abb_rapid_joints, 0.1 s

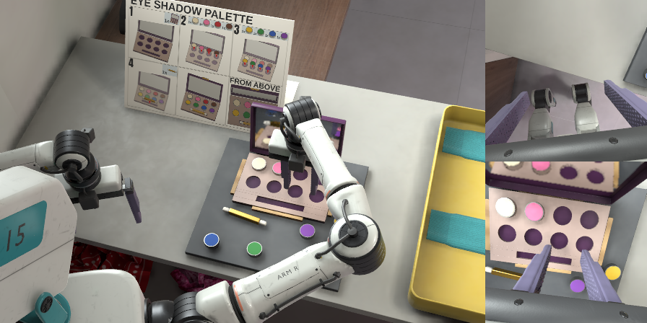R joints -33 106 32 93 -76 86 -144, 418 -497 72, 1 0 -100, -43 -90 -1, 50. L joints 104 2 -81 90 -76 99 -89, 367 -66 137, 0 0 -100, 0 -100 0, 128. Torso joints 264. Base. Camera -409 -333 1404, 57 -3 -82, -14 -99 -7
T_ROB_R: MoveAbsJ [-32.9,106.3,31.6,92.5,-76.4,86.4,-143.6], vmax, fine, tool0;
T_ROB_R: g_MoveTo 50.3;
T_ROB_L: MoveAbsJ [103.7,1.6,-81.3,90.1,-76.1,98.8,-89.3], vmax, fine, tool0;
T_ROB_L: g_MoveTo 128.0;
Set_torso [264.3];
Set_base [0.0,0.0,0.0];

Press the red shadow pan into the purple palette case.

T_ROB_R: MoveAbsJ [-21.3,93.5,29.4,98.6,-85.5,97.3,-144.1], vmax, fine, tool0;
Set_base [0.2,0.0,0.0];
